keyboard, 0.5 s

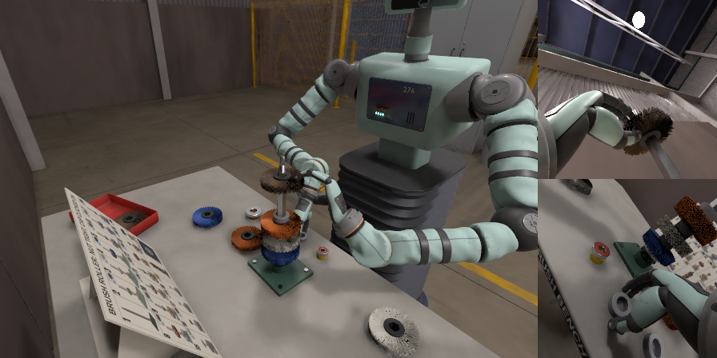R 101 570 713, 0 100 0, -53 0 -85, 47, tips 12 9 105, 20 70 106, 5 69 105. L 69 304 558, -86 0 51, 0 100 0, 17, tips 13 -23 104, 20 -53 105, 6 -53 104. Base. Camera 585, 0 46 89, 100 0 0

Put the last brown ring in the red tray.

R> a11 r102 w3 x1 thumb 0 1 0 index 0 -1 0 L> r74 x15 thumb 1 -2 0 middle 0 2 0
